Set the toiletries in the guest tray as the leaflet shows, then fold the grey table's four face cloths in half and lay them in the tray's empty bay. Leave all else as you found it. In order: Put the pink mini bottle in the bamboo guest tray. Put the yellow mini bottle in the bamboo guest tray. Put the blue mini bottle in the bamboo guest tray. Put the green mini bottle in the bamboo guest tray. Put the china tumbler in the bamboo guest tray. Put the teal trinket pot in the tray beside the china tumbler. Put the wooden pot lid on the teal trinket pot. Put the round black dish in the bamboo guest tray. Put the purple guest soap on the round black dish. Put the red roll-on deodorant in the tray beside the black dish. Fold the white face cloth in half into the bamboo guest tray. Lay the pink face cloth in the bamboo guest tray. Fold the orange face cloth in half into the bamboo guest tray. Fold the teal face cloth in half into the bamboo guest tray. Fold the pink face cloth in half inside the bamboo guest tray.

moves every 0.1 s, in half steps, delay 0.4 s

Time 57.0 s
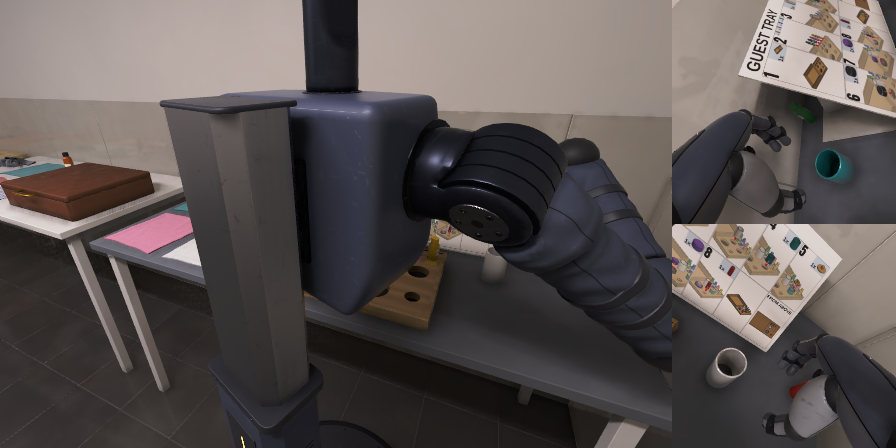C526 R614586415500600500547500588055t515512624i524582626m507581626r490541566l478539560e606580325 L529589534513597518401514494054t515488625i524419625m506418626r490460566l479461559e438564480

L447500511500490502500 B500500478
R500500502 L449500511500492500500 B500500479
R499500504 L451500511500492500500 B500500481
R499500508 L453500512500492500500 B500500483
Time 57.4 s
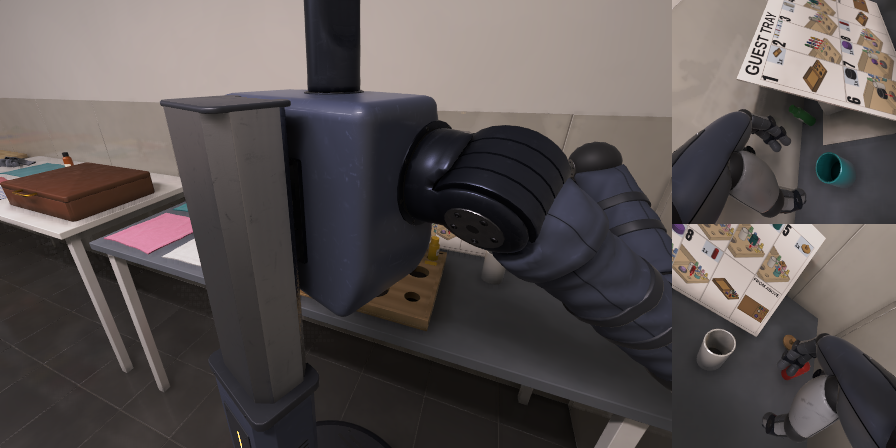C526 R618586405500600500553500585055t515512624i524582626m507581626r490541566l478539560e603579316 L530589534513597518401514495054t515488625i524419625m506418626r490460566l479461559e437562482

R496500509500498500500 L455500510500492500500 B500500485
R496500509 L460500509500494500500 B500500488
R496500509500498500500 L464500508500494502500e469474494 B500500491
R496500511500498500500 L470500507e472476495 B500500494
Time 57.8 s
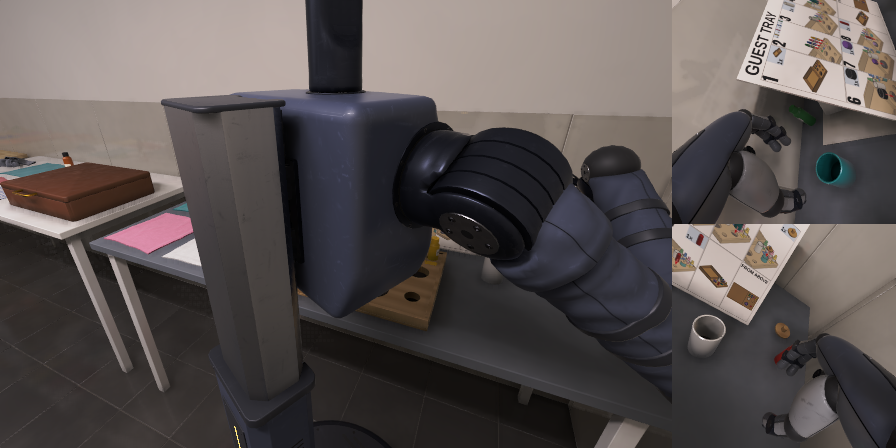C526 R621586398500600500558500582055t515512624i524582626m507581626r490541566l478539560e601580310 L530589534513597519401514494054t515488625i524419625m506418626r490460566l479461559e435558483

R498500512 L475500506498496500500 B500500496
R498500512500498500500 L481500505
R496498509500496500500 L485500503500498500500
R497500508 L489500502
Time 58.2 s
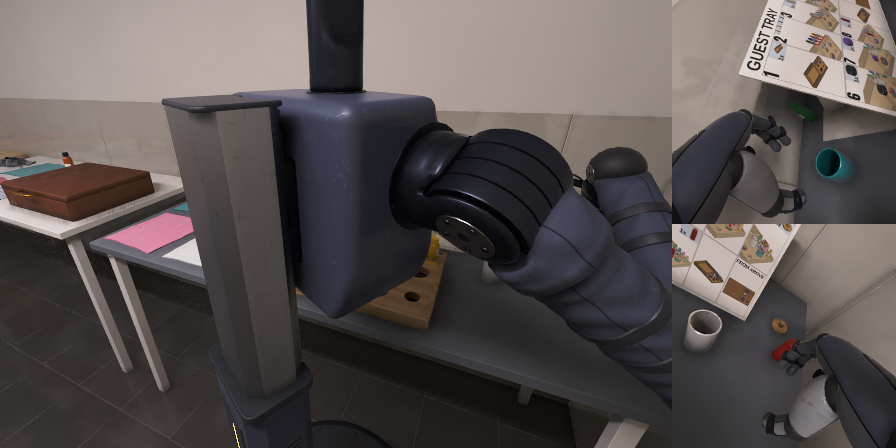C526 R621586397500600500559500581055t515512624i524582626m507581626r490541566l478539560e600580309 L527589535512597519401514493054t515488625i524419625m506418626r490460566l479461559e432553483

R497500506 L494500501
R500500502
hold
hold
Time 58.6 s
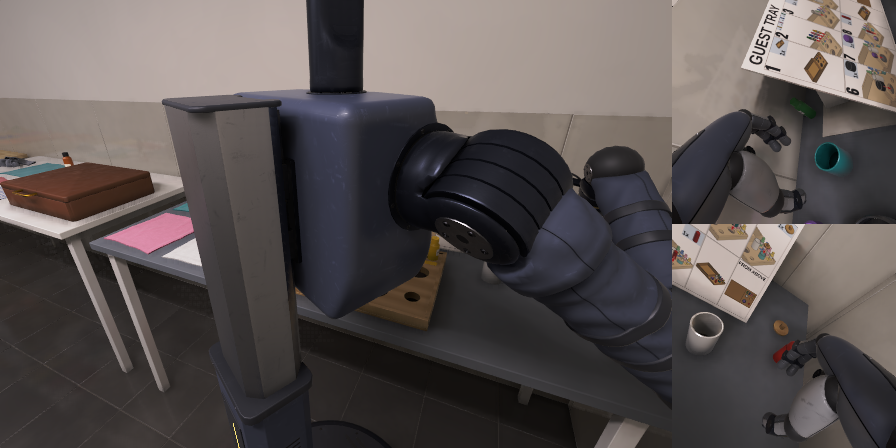C526 R621586398500600500557500582055t515512624i524582626m507581626r490541566l478539560e600580311 L524589536512597518401514492054t515488625i524419625m506418626r490460566l479461559e430551482

hold
Li500499501
Lt500505500i499493501m500497500r500500503l500501501
Lt500513501i498488502m499489501r499501521l501503512
Lt500520499i498481499m498481500r497478548l499493536
Lt500519498i498482498m498479500r496444552l494462548
Lm499486499r498439534l491439533
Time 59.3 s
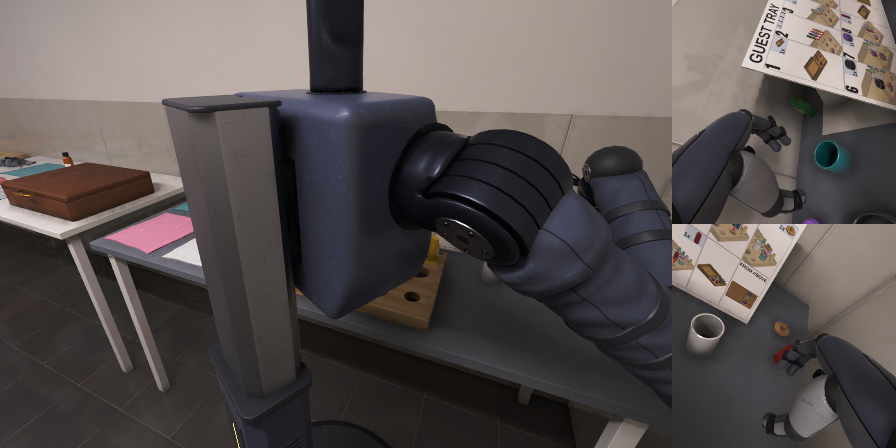C526 R621586399500600500557500582055t515512624i524582626m507581626r490541566l478539560e600580311 L524589536512598518401514492056t515489625i524417626m506418626r490460566l479461559e429551482

Ll493442508
Lr501479499l498470495
Lr500490499l501488494
Ll501495497 B504500500
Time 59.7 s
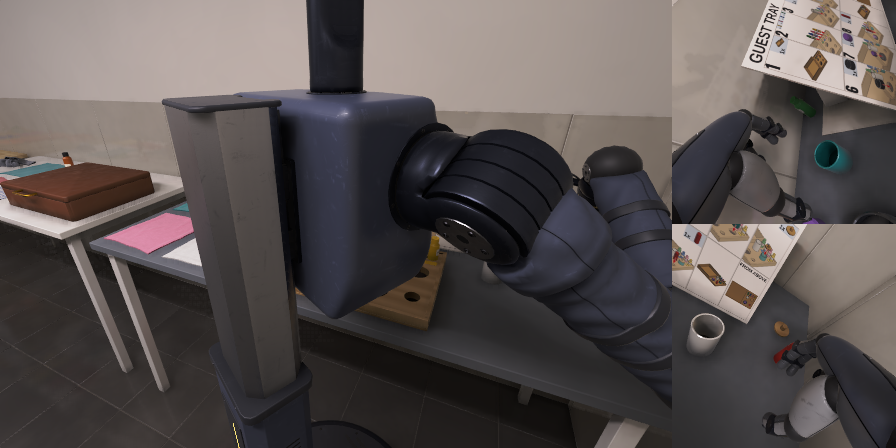C526 R621586399500600500557500582055t515512624i524582626m507581626r490541566l478539560e600580311 L524589536512598518401514492096t515509624i522397625m504398626r487427620l475443605e429551482

B515500500
B527500500
B533500500
B527500500
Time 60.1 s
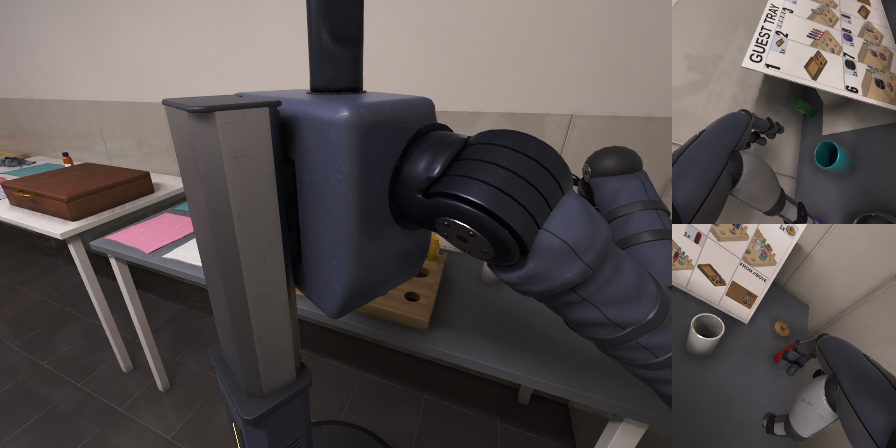C526 R621586399500600500557500582055t515512624i524582626m507581626r490541566l478539560e600580311 L524589536512597518401514492096t515512623i521396625m504394626r487394622l472398604e430551483

B514500500
hold
hold
hold
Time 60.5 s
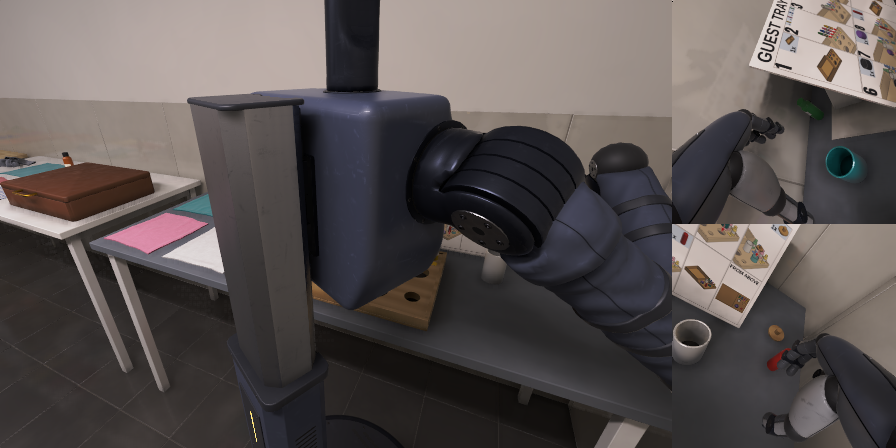C526 R630587406500600500557500582055t515512624i524582626m507581626r490541566l478539560e609580318 L534589543512598518401514492096t515512623i521396625m504394626r487394622l472396602e439551490

hold
hold
hold
hold
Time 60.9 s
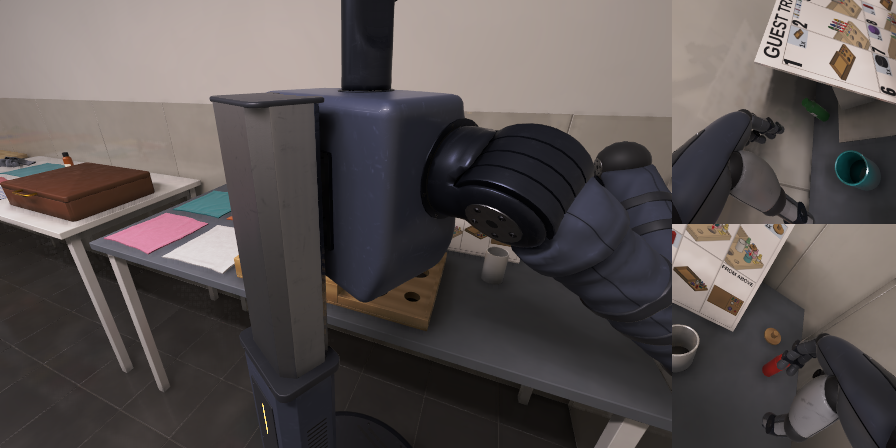C526 R630586406500600500557500582055t515512624i524582626m507581626r490541566l478539560e610580319 L534588543513597519401514492096t515512623i521396625m504394626r487393622l472396602e440551490

hold
hold
Lt500497501i500501500
L502502500500504500500t500487502i500509501m500509500r500509500l500506504
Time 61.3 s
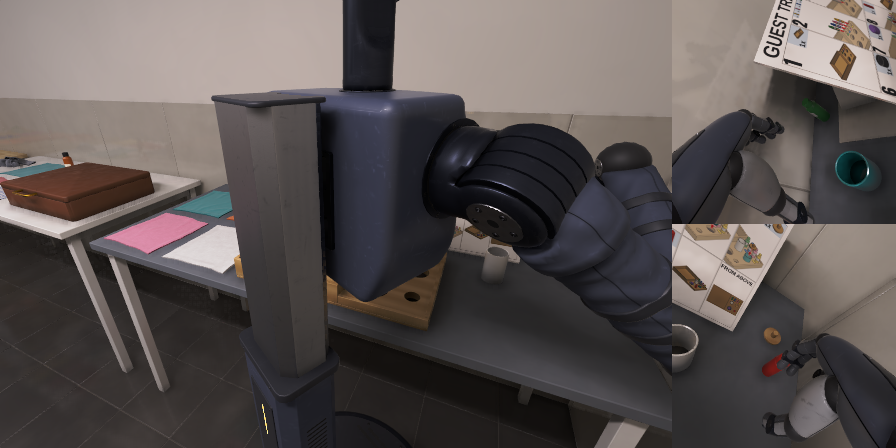C526 R631586406500600500557500582055t515512624i524582626m507581626r490541566l478539560e610580319 L535589543512598518401514492096t515512623i521396625m504394626r487393622l472396602e440551490

L502500500502508498500t500489501i500511500m500512500r500512500l500509505
L504502503505512497500t500488500i500507499m500511500
L505504505507518497500t500491499i500503498m500511500r500511500l501507503
L507506505507522497500t500490500i500507499m500512500r500511500l501510503
